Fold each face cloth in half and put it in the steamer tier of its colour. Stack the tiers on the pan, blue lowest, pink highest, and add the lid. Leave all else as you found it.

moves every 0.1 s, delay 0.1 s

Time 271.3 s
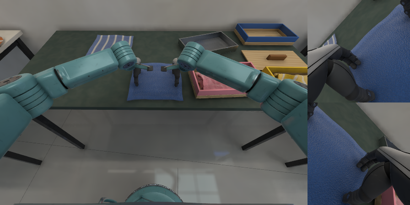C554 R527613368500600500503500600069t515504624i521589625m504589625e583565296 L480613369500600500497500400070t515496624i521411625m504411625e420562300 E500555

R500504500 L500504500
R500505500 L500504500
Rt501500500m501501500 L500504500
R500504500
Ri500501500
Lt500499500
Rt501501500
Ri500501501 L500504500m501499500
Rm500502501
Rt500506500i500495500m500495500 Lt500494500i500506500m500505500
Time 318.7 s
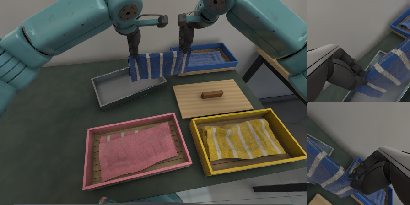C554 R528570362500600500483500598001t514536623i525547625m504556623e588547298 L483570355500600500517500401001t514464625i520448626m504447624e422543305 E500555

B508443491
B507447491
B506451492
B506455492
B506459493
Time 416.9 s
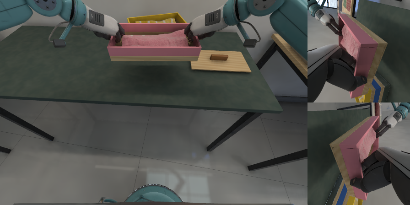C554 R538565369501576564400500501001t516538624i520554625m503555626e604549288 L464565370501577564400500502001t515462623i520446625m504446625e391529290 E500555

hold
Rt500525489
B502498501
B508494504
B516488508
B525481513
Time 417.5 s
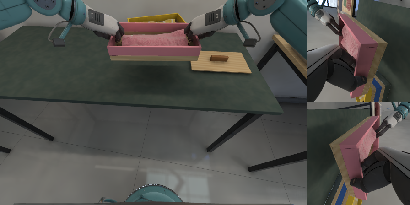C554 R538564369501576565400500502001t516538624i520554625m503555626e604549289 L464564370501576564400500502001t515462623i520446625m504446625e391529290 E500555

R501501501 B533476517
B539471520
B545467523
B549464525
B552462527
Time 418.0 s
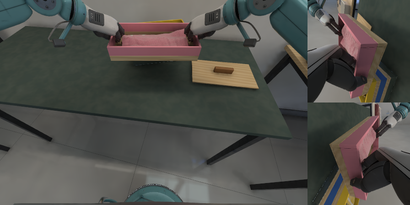C554 R538564369501576565400500502001t516538624i520554625m503555626e604549289 L463565370501577564400500502001t515462623i520446625m504446625e391529290 E500555

B553461528
Rt499525489 B553461528
B552462527
B550464525
B545467523
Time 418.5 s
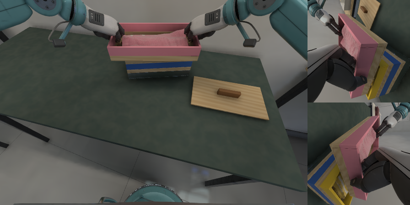C554 R538565369501576564400500502001t515538624i520554625m503555626e604549288 L463565370501577564400500502001t515462623i520446625m504446625e390529290 E500555

B539471520
B533476517
B526481514
B518487510
B509493505
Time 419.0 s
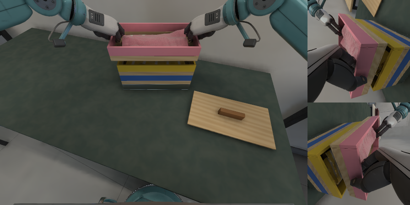C554 R538565369501577564400500502001t515538624i520554625m503555626e604549288 L463565370501577564400500502001t515462623i520446625m504446625e390529289 E500555

hold
hold
hold
hold
R501500500
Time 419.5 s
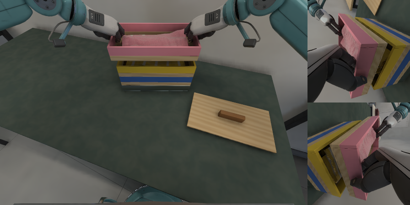C554 R538565369501576565400500502001t515538624i520554625m503555626e604549288 L463565370501577564400500502001t515462623i520446625m504446625e391529290 E500555

Rt498525489m502489494
hold
hold
R501502501 L501502501
R502505502 L502505502
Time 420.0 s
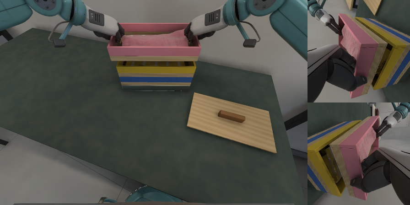C554 R538565369501576565400500502001t515538624i521554625m506555626e604549288 L464565370501577564400500502001t515462623i520446625m504446625e391530290 E500555

R502506502 L502506503
R502506502 L502506503
R502506502 L502505502
R503506502 L502506502
R503506502 L502506503
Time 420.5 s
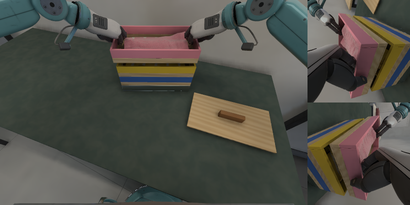C554 R539568371501576565400500502001t515538624i521554625m506555626e604550288 L465568372501577564400500502001t515462623i520446625m504446625e392531291 E500555

R503505502 L502506503
R502503501
L500500500500500500500
Lt502479491m501511494
hold
L500500500
R500500500 L500501500
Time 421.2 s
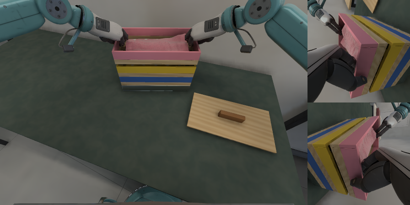C554 R540570371501576565400500502001t515538624i521554625m506555626e604551288 L466570373501577564400500502001t515462623i520446625m505446625e393532292 E500555

R500502500 L500502499
R500503499 L500502499
R500503499 L499503499
R500502500 L500503500
R500502500 L500503500
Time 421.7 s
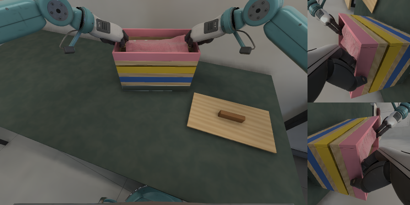C554 R540572371501576565400500502001t515538624i521554625m506555626e604552288 L466572372501577564400500502001t515462623i520446625m505446625e393533292 E500555

R500502500 L500502500
R500503499 L500502499
R500503499 L500502499
R500503499 L499503500
R500500500 L500500500
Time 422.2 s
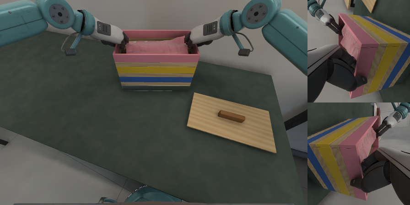C554 R540573371501576565400500502001t515538624i521554625m506554626e604553287 L466573373501576564400500502001t515463624i520447625m505446625e393534292 E500555

Rt499525489i499485494m499490495
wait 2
R500499500
hold
Rt500524489i500485493 Lt502480492i499514494m500510495
R500500500t500512496i500493497m500495498 L499500500t501490497i500507497m500505498
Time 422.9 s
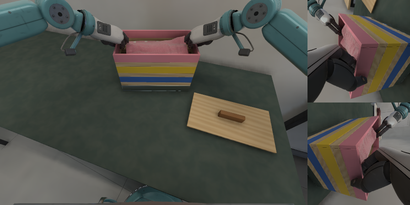C554 R540573371501576564400500502001t514538624i519554625m504554626e604553287 L466573372501577564400500502001t515463624i520446625m505446625e393533292 E500555

Rt500499500i501500500m500501500 Lt500501500i501500500m501500500
Ri501501500 Li501499500m500499500
Rt500498500i500502500m500502500 Lt500501500i500498500m500498500
Rt500498500i499502500m500502500 Lt500502500i499498500m500498500
Rt500497500i499503500m500503500 Lt500503500i500497500m500497500
Rt500492500i500509500m500509499 Lt500509500i500490500m500489500
Rt501492500i501510500m500510499 Li501490500
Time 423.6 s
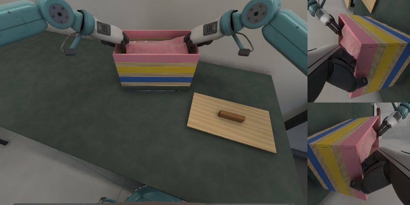C554 R540573371501576565400500502009t514534624i519558626m504559626e604553287 L465573372501577564400500502009t515466624i520442625m505442625e393534292 E500555

Rt501493500i502508500 Lm499492500
hold
Rm500501500
hold
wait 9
R500489500 L501490499
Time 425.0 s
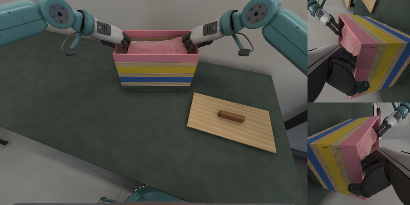C554 R540573371501576565400500502026t515526624i521567625m504568625e604553287 L465573372501577564400500502026t515474624i521433625m504433625e393534292 E500555

R500478500 L501480499
R500473500 L500476499
R500477500 L500479500
R500483500 L500482501
R500489500500501501500 L500486500
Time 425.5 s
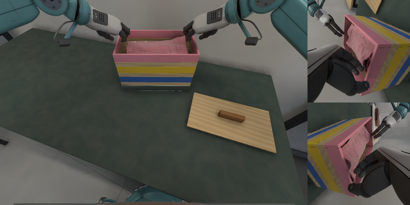C554 R540562371501576565400500502026t515526624i521567625m504568625e603548289 L466563372501577564400500502026t515474624i521433625m504433625e393530292 E500555

R503495498498506502500 L499490500
R507498496497511504500 L497493500
R512500493497514505500 L494495500
R517500490496515505500 L492495499
R523500487496515505500 L490495499
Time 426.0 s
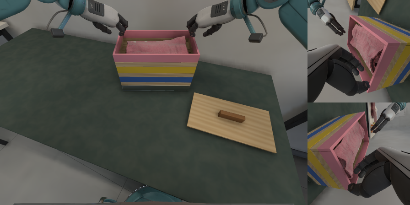C554 R544561369507579561402494518026t515526624i521567625m504568625e608547286 L464559372501577564400500502026t515474624i521433625m504433625e392528291 E500555

R526501485496514506500 L488496499
R528502483496514506500 L487497499
R528502482496514505500 L486497499e493498494
R528501482496514505500 L486497500e493497493
R526502482496514505500 L487498500
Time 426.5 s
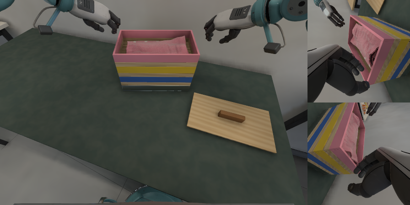C554 R558561360513584552411487544026t515526624i521567625m504568625e618548274 L457557372501577564400500502026t515474624i521433625m504433625e389528288 E500555

R522502483496514505500 L489498500
R518502485496514505500 L490499499
R515503486496515505500 L491499499
R512504486496515505500 L493499499
R511505486496515505500e508495487 L493499499
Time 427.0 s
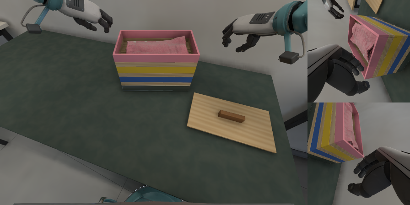C554 R568563351518589542427483567026t515526624i521567625m504568625e624547265 L452556372501577564400500502026t515474624i521433625m504433625e387529286 E500555

R511507487496515506500 L493499499
R510509486496515506500 L493499499
R510511486496516506500 L493499500
R510511486496516505500 L493499500
R509512486495515505500 L494499499
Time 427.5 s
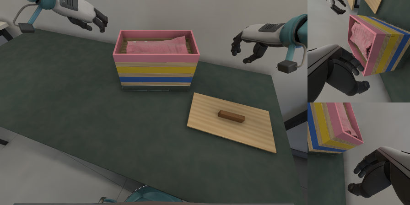C554 R574567343518593531451481585026t515526624i521567625m504568625e628545259 L448555371501577564400500502026t515474624i521433625m504433625e385529285 E500555

R508513486496515506500 L494499499
R508515486496515506500 L495499499
R507515485496515505500 L495500499
R505516485495515505500 L496500499
R504516486496516506500 L496500499
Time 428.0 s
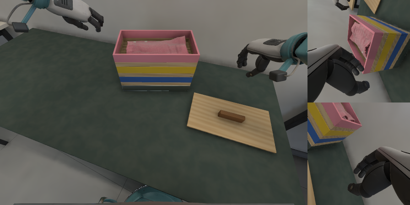C554 R578575335516597519478484596026t515526624i521567625m504568625e629546254 L445555371501577564400500502026t515474624i521433625m504433625e384529284 E500555

R503516486496516506500 L497499500
R502516486496515505500 L498499500
R500516486496514505500 L499500500
R499516485496513505500
R498517485497511504500
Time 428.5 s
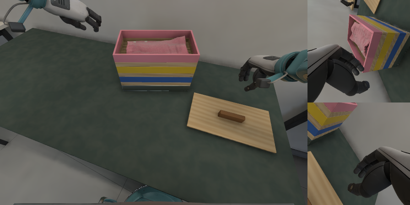C554 R578584327509599509507491599026t515526624i521567625m504568625e630548253 L444555371501577564400500502026t515474624i521433625m504433625e383529283 E500555

R498518485497509503500
R497519485497509503500
R496520484497509504500
R496520484498509504500
R495521484498509503500
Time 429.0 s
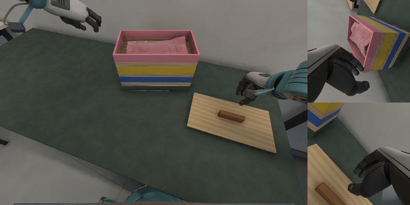C554 R577592319504600503523496597026t515526624i521567625m504568625e630550251 L444555371501577564400500502026t515474624i521433625m504433625e383529283 E500555

R495520485497508503500
R496513491498505502500
hold
hold
hold
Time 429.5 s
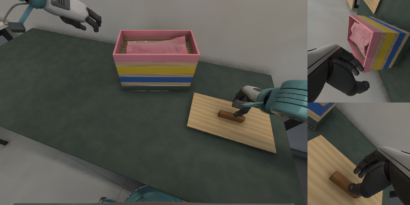C554 R575600313500600500534500594026t515526624i521567625m504568625e629553251 L444555371501577564400500502026t515474624i521433625m504433625e383529283 E500555

R500501499t500495500i500505500m500505500
R500503498
R500504497
R500505498
R499506499
R500506499
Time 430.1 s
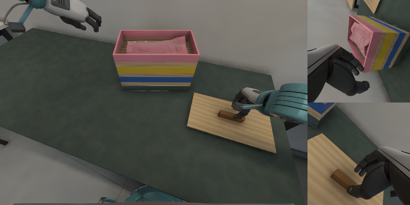C554 R575602312500600500534500594036t515522624i521572626m504573625e629553251 L444555371501577564400500502026t515474624i521433625m504433625e383529283 E500555

R500506499
R500506499
R500506500
R500506500
R500506500
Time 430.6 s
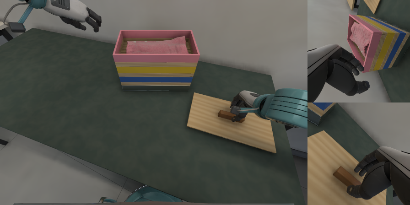C554 R574605312500600500534500594036t515522624i521572626m504573625e629554250 L444555371501577564400500502026t515474624i521433625m504433625e383529283 E500555

R500506500
R500506500e500499501
R500506500
R500505500
R500506500
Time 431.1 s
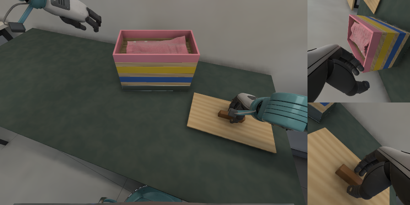C554 R574608312500600500534500594036t515521624i521572626m504573625e629555250 L444555371501577564400500502026t515474624i521433625m504433625e383529283 E500555

R500505500
R500503499
hold
R500500500
hold
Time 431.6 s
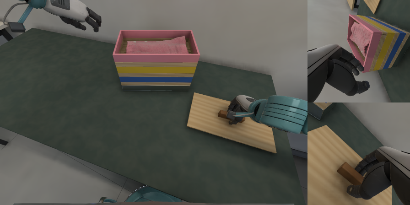C554 R574610312500600500534500594036t515521624i521572626m504573625e629555250 L444555371501577564400500502026t515474624i521433625m504433625e383529283 E500555

Rt500505500i500496500m500496500
Rt500506500i500495500m500495500
Ri500495500
Rt500505500i500494500m500495500
Rt500504500i500494500m500495500
Rt500504500i500494500m500495500
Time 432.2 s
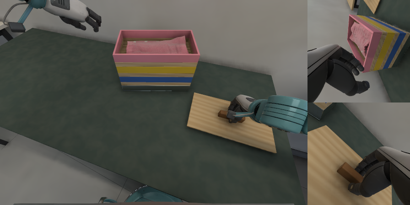C554 R574610312500600500534500594021t515529624i521565626m504566625e629555250 L444555371501577564400500502026t515474624i521433625m504433625e383529283 E500555

Rt500504500i500494500m500495500
Rt500504500i500494500m500495500
Rt500499500i500499500m500495500
Rt500502499i500497499m500499500
Rt501513496i500491496m500497498
Rt502523492i499485494m500494497
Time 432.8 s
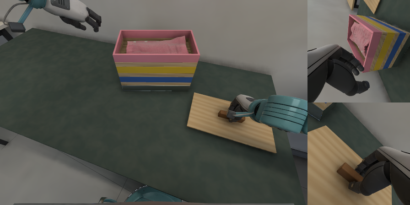C554 R574610312500600500534500594014t515531624i521560626m504561626e629555250 L444555371501577564400500502026t515474624i521433625m504433625e383529283 E500555

Rt503527490i499482493m501492496
Rt503525490
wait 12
R500495500
R500491500
R500487500500500499500
R500486500
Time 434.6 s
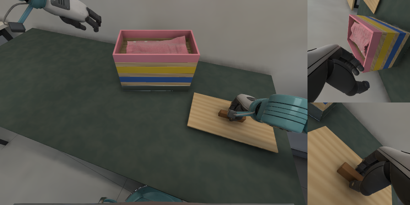C554 R574608312500600500534500594012t515533624i521560626m505561625e629554250 L444555371501577564400500502026t515474624i521433625m504433625e383529283 E500555

R502484503
R505483505
R508481508
R510480510
R511480512
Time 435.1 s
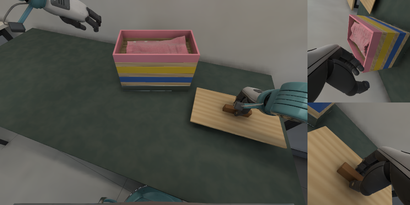C554 R577599314501600500534500594012t515533624i521560626m505561625e630551250 L444555371501577564400500502026t515474624i521433625m504433625e383529283 E500555

R511478513
R511475515
R511473516
R511470517
R511468518
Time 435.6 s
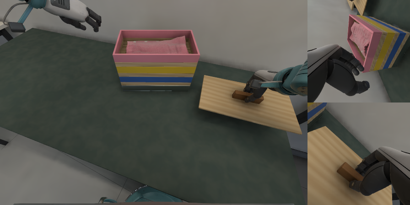C554 R583587322501600500534500594012t515533624i521560626m505561625e630547251 L444555371501577564400500502026t515474624i521433625m504433625e383529283 E500555

R509468518
R507470517
R505471517500499500500e496494513
R503472516500498500500
R502474515501497500500
